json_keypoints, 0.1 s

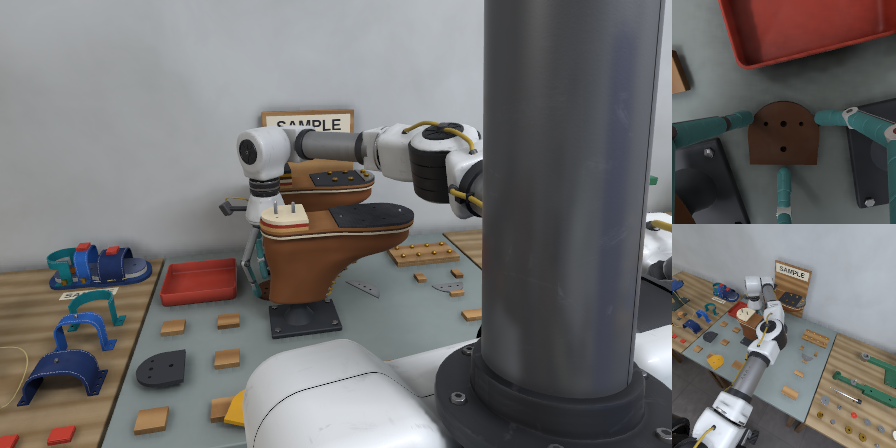R 748 -23 20, 0 0 -100, 62 -78 0, 72, tips 0 -43 199, 37 21 199, -37 22 199. Base. Camera -55 122 485, 87 -32 -38, -34 -94 0
{"arm": {"points": [747.9, -22.7, 139.7, 719.1, 13.3, 19.6, 776.8, -58.9, 19.7], "thumb": [0.0, -42.6, 199.4], "index": [36.8, 21.4, 199.2], "middle": [-36.8, 21.6, 199.3]}, "base": [0.0, 0.0, 0.000]}

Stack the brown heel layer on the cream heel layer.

{"arm": {"points": [748.3, -22.7, 135.4, 719.3, 13.7, 15.3, 777.6, -59.2, 15.4], "thumb": [0.0, -42.9, 199.7], "index": [37.7, 21.8, 199.5], "middle": [-37.0, 21.7, 199.6]}, "base": [0.0, 0.1, 0.000]}
